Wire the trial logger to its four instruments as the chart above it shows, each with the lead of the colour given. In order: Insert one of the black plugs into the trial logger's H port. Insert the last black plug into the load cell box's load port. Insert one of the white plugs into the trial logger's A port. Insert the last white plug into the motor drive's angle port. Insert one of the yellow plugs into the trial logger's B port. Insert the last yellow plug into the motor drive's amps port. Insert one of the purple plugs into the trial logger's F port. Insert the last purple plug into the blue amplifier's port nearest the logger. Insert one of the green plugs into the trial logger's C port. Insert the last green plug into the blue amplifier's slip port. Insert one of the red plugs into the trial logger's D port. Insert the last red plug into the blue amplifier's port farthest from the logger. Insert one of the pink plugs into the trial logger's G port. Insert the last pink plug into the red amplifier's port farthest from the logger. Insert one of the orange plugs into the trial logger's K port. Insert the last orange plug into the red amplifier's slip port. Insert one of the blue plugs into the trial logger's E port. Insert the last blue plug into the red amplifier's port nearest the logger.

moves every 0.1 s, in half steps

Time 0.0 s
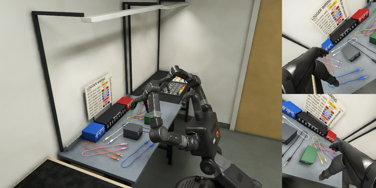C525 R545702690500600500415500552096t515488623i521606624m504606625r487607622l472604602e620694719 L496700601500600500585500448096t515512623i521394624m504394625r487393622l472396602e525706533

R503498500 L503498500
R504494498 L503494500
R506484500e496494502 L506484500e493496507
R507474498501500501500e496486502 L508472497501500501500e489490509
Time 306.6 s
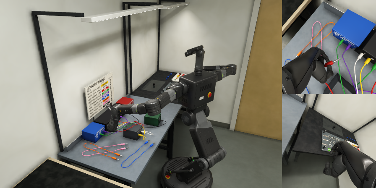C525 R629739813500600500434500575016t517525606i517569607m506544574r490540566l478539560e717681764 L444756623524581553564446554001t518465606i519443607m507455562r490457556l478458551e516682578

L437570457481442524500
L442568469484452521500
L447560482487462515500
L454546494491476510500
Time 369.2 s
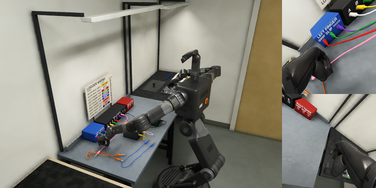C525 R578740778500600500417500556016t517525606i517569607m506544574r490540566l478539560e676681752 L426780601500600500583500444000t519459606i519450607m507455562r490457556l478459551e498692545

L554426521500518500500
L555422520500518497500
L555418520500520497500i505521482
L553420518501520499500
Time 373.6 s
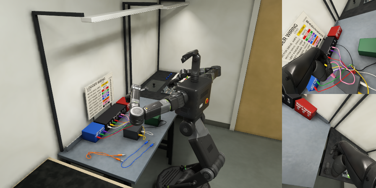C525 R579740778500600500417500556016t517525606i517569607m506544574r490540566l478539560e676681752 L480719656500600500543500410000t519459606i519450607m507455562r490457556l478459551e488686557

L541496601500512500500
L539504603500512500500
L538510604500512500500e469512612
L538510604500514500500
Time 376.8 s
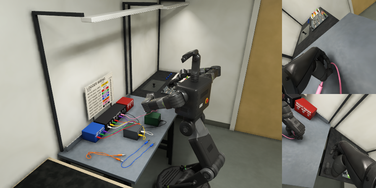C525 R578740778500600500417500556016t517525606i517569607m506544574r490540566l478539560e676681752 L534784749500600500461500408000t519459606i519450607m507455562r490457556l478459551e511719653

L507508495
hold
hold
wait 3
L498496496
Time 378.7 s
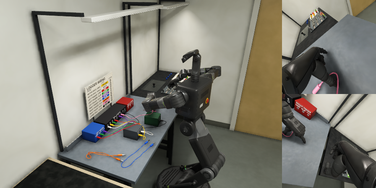C525 R579740778500600500417500556016t517525606i517569607m506544574r490540566l478539560e676681752 L535782750500600499460499408076t516514622i516389621m506456572r490459563l478461558e512718653

Lt502516493i500510504r500500502l501500502
Lt502503499i499512505m500500501r500500502
Lt499484508i499517506r500501502
Lt499465512i500531508m500500498r500501499l500500498
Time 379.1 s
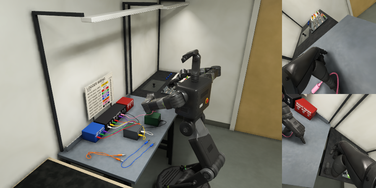C525 R579740778500600500417500556016t517525606i517569607m506544574r490540566l478539560e676681752 L535783749501600502460502409085t516524618i515392623m506456574r490459565l479461559e511719652

Lt499449510i501546505m500500497r500500497
L494516492t501443506i503553501m500500497l501500497
Lt501456502i503542497m500500497r500500497l501499497
L495530490t501476500i502520496m500500497r500500497
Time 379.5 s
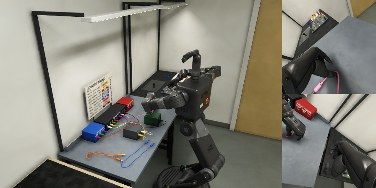C525 R579739777500600500417499556016t517525606i517569607m506544574r490540566l478539560e676681752 L535781749500600500460500408023t514487628i517443626m506456570r490459562l479460556e511718653

Lt501494500i500492499m500500497l500500498
Lt501525496i498454501m500500502r500500505l500501504
Lt502529494i498459500
Lt502530493i498462498
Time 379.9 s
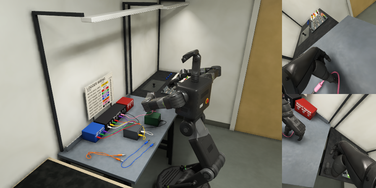C525 R579740778500600500417500556016t517525606i517569607m506544574r490540566l478539560e676681752 L535781749500600501460501408055t515509624i516423628m506456571r490460565l479461559e511718653

L495526493500500500500t500509498i498458494m500500502
L498520496t500496501i500471491m500500503
L499496499t500492503i501486494e496488504
L498478496t499489503
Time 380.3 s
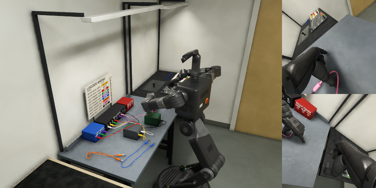C525 R579740778500600500417500556016t517525606i517569607m506544574r490540566l478539560e676681752 L534782749500600500460500408076t516513623i515388621m506456574r490459566l479461559e510718652

L498462496t499489503i500499499
L498454496t500496501i500509503
L500458497t500501500i500510504
L501468499i500506502
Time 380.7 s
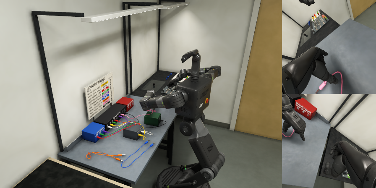C525 R578740778500600500417500556016t517525606i517569607m506544574r490540566l478539560e676681752 L534774749500600500460500408065t515507624i515398625m506456574r490459566l479461559e507714652

L500482497
hold
hold
hold
L500488497t500495500i500502499
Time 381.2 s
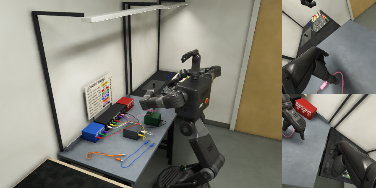C525 R578740778500600500417500556016t517525606i517569607m506544574r490540566l478539560e676681752 L534772749500600500460500408064t515508624i515402626m506456574r490459566l479461559e507714652

L500476497t500489500i500507499
L501458499t500489498i500507499
L501444499t500490494
L501436499t500490487i500506490
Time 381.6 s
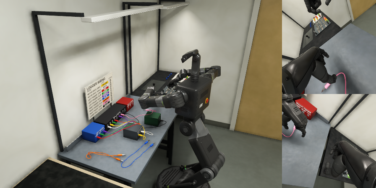C525 R578740778500600500417500556016t517525606i517569607m506544574r490540566l478539560e676681752 L534764749500600500460500408045t515493621i515410625m506456574r490459566l479461559e505710652

L500438497t501489485i501511483e486464506
L500452497t501490488i501511484
L500466497t501488494i501510491
L500482497i501510497
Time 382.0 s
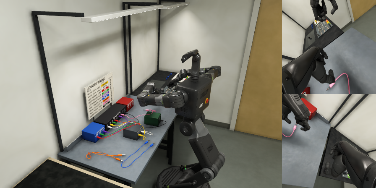C525 R578740778500600500417500556016t517525606i517569607m506544574r490540566l478539560e676681752 L534755749500600500460500408023t516479607i517425608m506456574r490459566l479461559e502705652

L500492497i501506499
Lt500499499i500504499
Li500501500
hold
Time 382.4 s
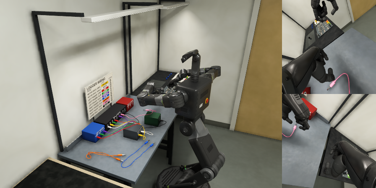C525 R578740778500600500417500556016t517525606i517569607m506544574r490540566l478539560e676681752 L534755749500600500460500408018t516476606i517431607m506456574r490459566l479461559e502704652

Lt500501500i500501500
Lt501496499i501506498m500500498r500500498l500500499
L503500497t500499500i500501500m500501500r500501500l500500501
Lm500500501r500500501
Li499497501l500500501
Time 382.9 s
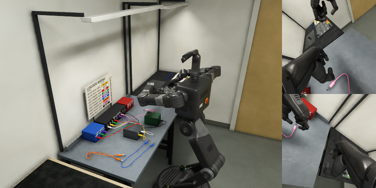C525 R578740778500600500417500556016t517525606i517569607m506544574r490540566l478539560e676681752 L535755749500600500460500408015t517475606i517433607m506457574r490460566l479461560e502705652

hold
hold
B501502505
B503507518
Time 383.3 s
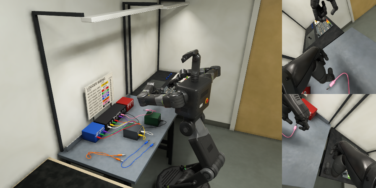C525 R577740778500600500416500555016t517525606i517569607m506544574r490540566l478539560e675681753 L533755748500600500461500408017t516475606i517431607m506456575r490460566l478461560e502705652

B506513536
B508518550
B510522559
B510522560
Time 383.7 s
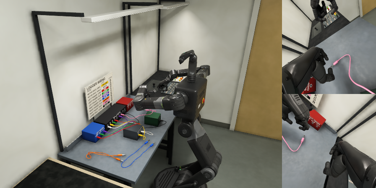C525 R552740770500600500410500543016t517525606i517569607m506544574r490540566l478539560e652681759 L513755735500600500473500404017t516475606i517431607m506456575r490460566l478461560e494705634

B509520554
B507515541
B504508524
hold
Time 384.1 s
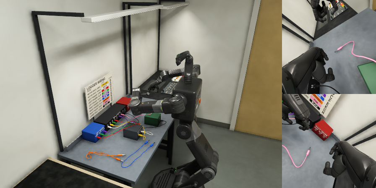C525 R529740760500600500405500531016t517525606i517569607m506544574r490540566l478539560e630681761 L494755720501600500486500401017t516475606i517431607m506456575r490460566l478461560e489705619

hold
hold
hold
hold
